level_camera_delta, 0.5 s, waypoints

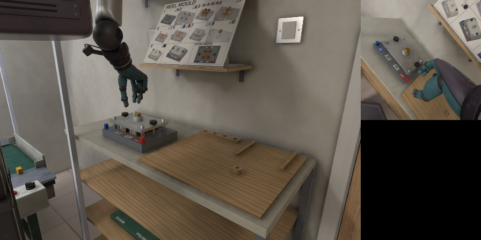R -170 167 778, 0 100 1, 37 0 93, 47, tips 15 16 124, 24 77 125, 7 78 126, -10 40 66, -21 39 60. Base. Camera 380, 0 29 96, 100 1 0

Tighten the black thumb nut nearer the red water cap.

done
